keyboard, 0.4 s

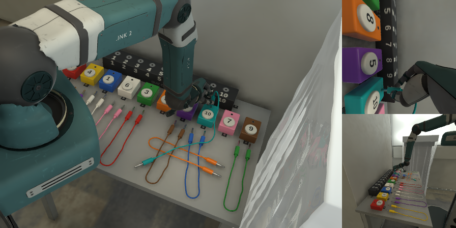R 222 854 838, 70 70 11, 2 -18 98, 1, tips 17 37 123, 17 60 125, 7 45 63. Base. Camera 1653, 7 75 66, 100 -9 0

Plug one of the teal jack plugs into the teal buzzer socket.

> f3 x1
